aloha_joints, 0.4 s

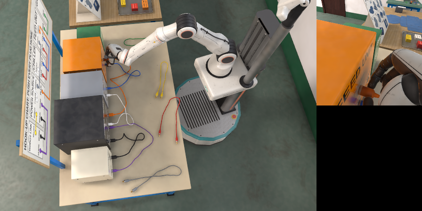R joints 16 42 94 119 -43 -16, 731 -318 106, 47 -9 -88, -20 -98 0, 9, tips 23 46 154, 26 87 156, 9 65 89, -15 61 79, -31 60 72. Torso joints 584. Base. Camera 763 695 1683, -15 -35 -93, -94 33 3
[0.279, 0.729, 1.640, 2.072, -0.743, -0.273, 0.07, 0.023, 0.046, 0.154, 0.026, 0.087, 0.156, 0.009, 0.065, 0.089, -0.015, 0.061, 0.079, -0.031, 0.060, 0.072, 0.584, 0.000, 0.000, 0.000]

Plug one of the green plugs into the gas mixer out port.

[0.281, 0.628, 1.731, 2.103, -0.767, -0.301, 0.13, 0.024, 0.040, 0.155, 0.025, 0.094, 0.156, 0.009, 0.063, 0.102, -0.013, 0.056, 0.088, -0.030, 0.056, 0.083, 0.584, 0.000, 0.000, 0.000]
